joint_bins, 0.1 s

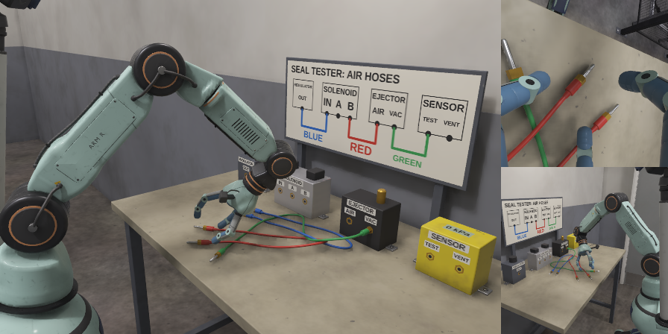R joints 18 28 97 -159 -85 77, 349 -36 908, -48 47 -74, 34 88 34, 76, tips 0 -46 146, 40 23 146, -40 23 147. Torso joints 196. Base. Camera -160 -843 1388, 59 75 -32, 79 -62 0

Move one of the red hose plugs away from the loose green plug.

128 128 128 128 128 128 137 128 128 128 128 128 128 128 128 128 128 128 128 128
